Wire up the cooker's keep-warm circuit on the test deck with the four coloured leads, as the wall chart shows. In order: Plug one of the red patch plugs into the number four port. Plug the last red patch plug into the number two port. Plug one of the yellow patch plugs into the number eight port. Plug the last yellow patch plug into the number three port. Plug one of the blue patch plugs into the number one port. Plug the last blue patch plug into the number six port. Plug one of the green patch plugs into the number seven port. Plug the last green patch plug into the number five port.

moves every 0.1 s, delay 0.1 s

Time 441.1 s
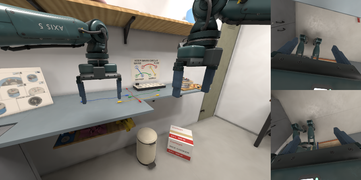C517 R543525317500600499593500536110e600491273 L470535328500600500593500536110e431494265 E480518

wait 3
Re502497500 Le498497500
R500501500 L500501500
Re503495501 Le497493500
Re504493501 Le496491501
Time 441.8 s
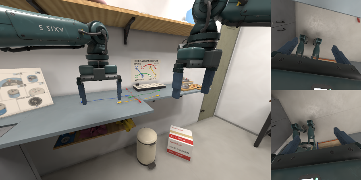C517 R543526317500600499593500536110e601491274 L470537328500600500593500536110e430494265 E480518

Re504491502 Le496489501
Re504492502 Le496490501
Re504491502 Le495489501
Re505489502 Le495488502
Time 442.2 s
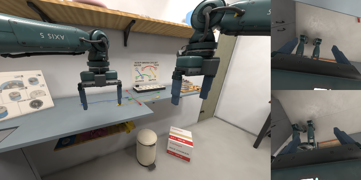C517 R543532317500600499593500536110e603492274 L470542328500600500593500536110e428495265 E480518

Re505488502 Le495486502
Re505488503 Le496486502
Re505487503 L500501500e496485502
Re505486503 Le496485503
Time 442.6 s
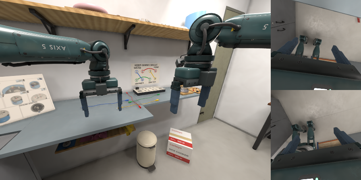C517 R543540317500600499593500536110e605495275 L470550328500600500593500536110e427496266 E480518

Re505486504 Le496485503
Re504486504 Le496485503
Re504486504 Le496485504
Re504485504 Le497485504
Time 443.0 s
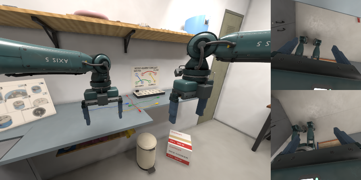C517 R543549317500600499593500536110e606497277 L470559328500600500593500536110e425498268 E480518

R500501501e503485504 Le497485504
Re503485505 Le497486504
Re503485505 Le498486504
Re503485505 Le498486504
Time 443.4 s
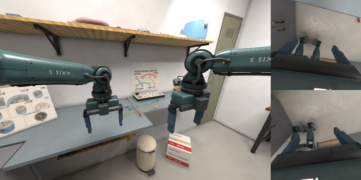C517 R543558318500600499593500536110e608500279 L470568328500600500593500536110e424501270 E480518

Re502485505 Le499486504
Re502485505 Le499486504
R500499500e501485505 Le499487505
Re501485505 Le499487505
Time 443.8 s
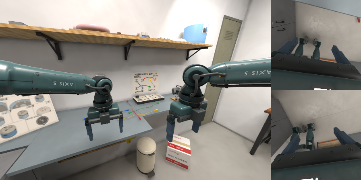C517 R543567317500600499593500536110e608502282 L470577328500600500593500536110e423504272 E480518

Re501484505 L500500499e500487505
Re500484506 Le500487505
Re500484506 L500499500e500487505
Re500485506 Le500488505
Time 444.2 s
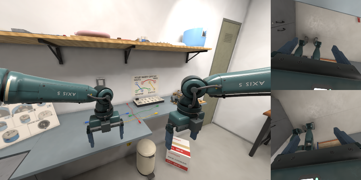C517 R543576317500600499593500536110e608504284 L470586328500600500593500536110e423507274 E480518

Re499487505 Le501490504
Re499490504 Le501493503
R500499500e500492503 Le500495503
Re500493502
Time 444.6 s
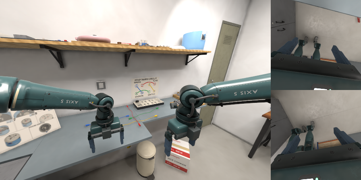C517 R543582317500600499593500536110e608505287 L470593328500600500593500536110e423510275 E480518

L500499500
Re500496501 Le501497501
hold
hold
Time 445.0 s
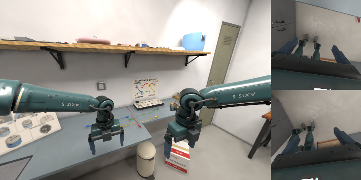C517 R543585317500600500593500536110e608506287 L470595328500600500593500536110e423511276 E480518

hold
hold
hold
B501498500
B503495500
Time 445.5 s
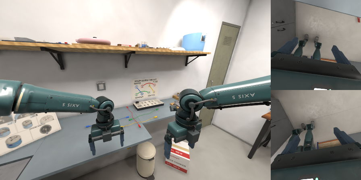C517 R543585317500600500593500536110e608506287 L470595328500600500593500536110e424511276 E480518

B504492500
R501500501 B506489500
B508485500
B509482501
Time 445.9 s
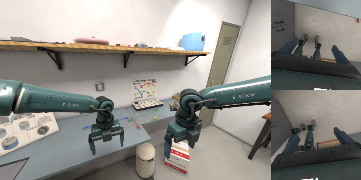C517 R543584318500600500593500536110e608506287 L470595328500600500593500536110e424511276 E480518

B510480501
B512478500
B513476500
B514473501
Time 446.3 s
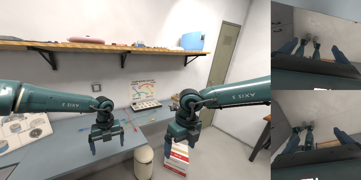C517 R543584317500600500593500536110e608506287 L470595328500600500593500536110e423511276 E480518

B515471501
B517469500
B518467500
B518465501
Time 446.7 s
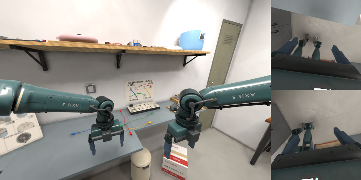C517 R543584317500600500593500536110e608506287 L470595328500600500593500536110e423511276 E480518

B518464501
B519464500
B520463500
B520462501
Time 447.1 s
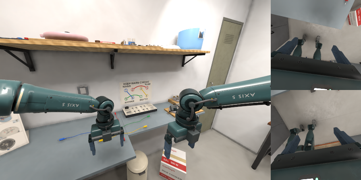C517 R543584317500600500593500536110e608506287 L470595328500600500593500536110e423511276 E480518

B520462501
B520462501
B521462501
B520462501
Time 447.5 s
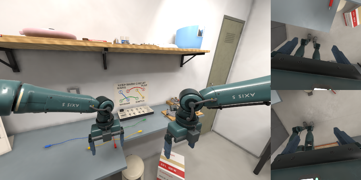C517 R543584317500600500593500536110e608506287 L470595328500600500593500536110e423511276 E480518

B519463500
B519464500
B519465501
B518466501
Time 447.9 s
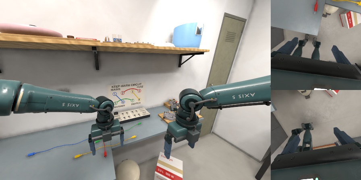C517 R543584317500600500593500536110e608506287 L470595328500600500593500536110e423511276 E480518

B517468501
B516470500
B514472500
B513474500
